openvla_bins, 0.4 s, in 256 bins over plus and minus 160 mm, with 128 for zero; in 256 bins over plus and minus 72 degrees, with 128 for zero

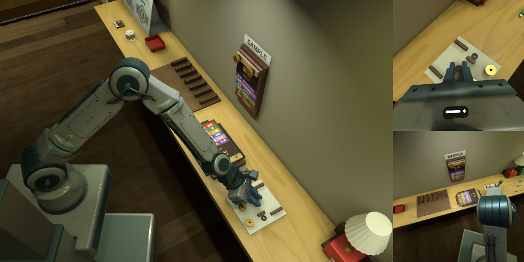R 205 232 1032, 65 60 46, -28 76 -59, 17. Base. Camera 984, -1 -61 -79

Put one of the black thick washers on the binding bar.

108 68 145 128 115 112 0 128 128 128
